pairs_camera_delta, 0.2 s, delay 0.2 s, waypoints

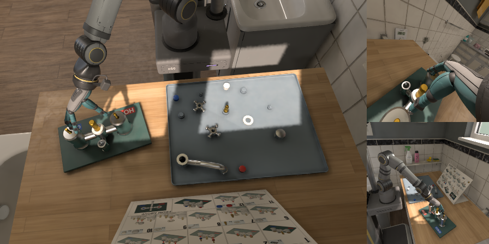R -282 -1 703, 22 67 71, -86 48 -19, 81, tips 13 -11 103, 20 88 105, 5 89 105. Base. Camera 1600, -3 -41 -91

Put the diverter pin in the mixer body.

position x=+20 y=+1 z=-26 grip=-16 thumb thumb_x=+0 thumb_y=+12 thumb_z=+1 index index_x=+0 index_y=-12 index_z=+0 middle middle_x=+0 middle_y=-13 middle_z=+0 | base forward=+1 left=+0 turn_left=+0.0
